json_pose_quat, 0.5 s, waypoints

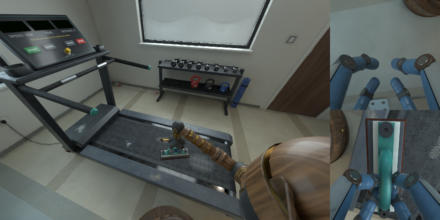R 542 -245 609, 0 0 -100, 52 -85 0, 4, tips 0 -14 175, 11 0 176, 0 9 175, -8 -2 175. L -8 593 782, 0 0 -100, 0 -100 0, 40, tips 0 30 179, 30 0 179, 0 -29 179, -30 0 179. Base. Head -17 40. Camera 116 -24 1432, 73 -23 -65, -30 -95 0
{"right": {"position": [0.542, -0.245, 0.609], "rotation": [0.001, -0.963, -0.270, -0.001], "gripper": 0.004, "thumb": [0.000, -0.014, 0.175], "index": [0.011, 0.000, 0.176], "middle": [0.000, 0.009, 0.175], "ring": [-0.008, -0.002, 0.175]}, "left": {"position": [-0.008, 0.593, 0.782], "rotation": [0.001, 1.000, -0.002, 0.000], "gripper": 0.040, "thumb": [0.000, 0.030, 0.179], "index": [0.030, 0.000, 0.179], "middle": [0.000, -0.029, 0.179], "ring": [-0.030, 0.000, 0.179]}, "base": [0.000, 0.000, 0.000], "head": [-0.302, 0.699]}

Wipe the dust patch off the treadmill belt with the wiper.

{"right": {"position": [0.542, -0.245, 0.605], "rotation": [0.002, -0.963, -0.270, -0.002], "gripper": 0.000, "thumb": [0.000, 0.001, 0.166], "index": [-0.013, -0.002, 0.161], "middle": [0.000, -0.013, 0.159], "ring": [0.014, 0.000, 0.159]}, "left": {"position": [-0.008, 0.593, 0.777], "rotation": [0.001, 1.000, -0.002, 0.001], "middle": [0.000, -0.030, 0.179]}}
